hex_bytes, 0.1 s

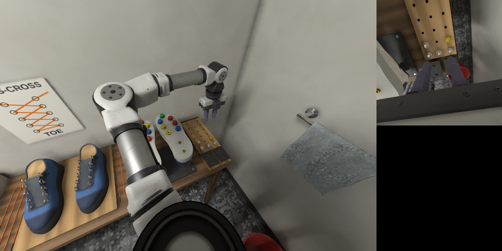R 107 450 497, 0 100 -1, 91 1 42, 33. Base. Camera 640, 0 72 70, 100 0 0

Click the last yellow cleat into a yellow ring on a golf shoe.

7FD866923800800800B30800800800
